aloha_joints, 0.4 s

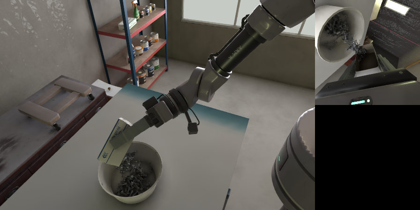R joints -26 35 110 117 54 -121, 547 408 1458, 47 83 -30, -49 52 70, 71. Torso joints 515. Camera 260 621 1874, 44 -60 -67, -83 -55 -5
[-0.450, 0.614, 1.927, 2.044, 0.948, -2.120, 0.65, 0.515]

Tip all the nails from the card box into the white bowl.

[-0.471, 0.634, 2.004, 2.115, 1.104, -2.614, 0.60, 0.515]
